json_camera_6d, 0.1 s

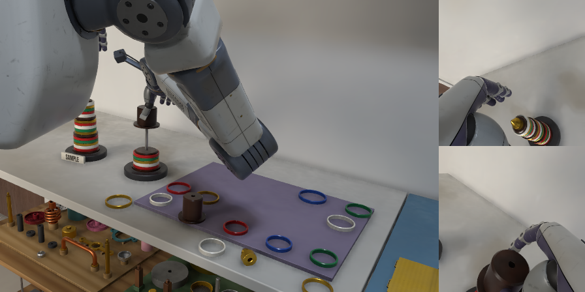R -195 -91 1132, -35 76 54, 21 -50 84, 73, tips 15 15 108, 21 75 126, 4 131 118, -15 128 112, -33 114 95. L -335 -260 1101, -7 94 32, -14 31 -94, 96, tips 15 12 123, 21 -106 124, 4 -106 125, -13 -107 122, -28 -104 102. Base. Camera 468, 7 -94 -32
{"right": {"position": [-0.195, -0.091, 1.132], "rotation": [-0.913, -0.407, -0.012, 0.212, -0.500, 0.840], "gripper": 0.073, "thumb": [0.015, 0.015, 0.108], "index": [0.021, 0.075, 0.126], "middle": [0.004, 0.131, 0.118], "ring": [-0.015, 0.128, 0.112], "little": [-0.033, 0.114, 0.095]}, "left": {"position": [-0.335, -0.260, 1.101], "rotation": [0.987, 0.113, -0.111, -0.141, 0.308, -0.941], "gripper": 0.096, "thumb": [0.015, 0.012, 0.123], "index": [0.021, -0.106, 0.124], "middle": [0.004, -0.106, 0.125], "ring": [-0.013, -0.107, 0.122], "little": [-0.028, -0.104, 0.102]}, "base": [0.000, 0.000, 0.000]}

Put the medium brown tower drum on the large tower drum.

{"right": {"position": [-0.197, -0.057, 1.143], "rotation": [-0.913, -0.408, -0.011, 0.213, -0.501, 0.839], "gripper": 0.058, "thumb": [0.015, 0.017, 0.107], "index": [0.021, 0.064, 0.124], "middle": [0.004, 0.131, 0.119], "ring": [-0.015, 0.128, 0.113], "little": [-0.033, 0.115, 0.095]}, "left": {"position": [-0.335, -0.260, 1.101], "rotation": [0.987, 0.113, -0.111, -0.141, 0.308, -0.941], "gripper": 0.096, "thumb": [0.015, 0.012, 0.123], "index": [0.021, -0.106, 0.124], "middle": [0.004, -0.106, 0.125], "ring": [-0.013, -0.107, 0.122], "little": [-0.028, -0.104, 0.102]}, "base": [0.000, 0.000, 0.000]}
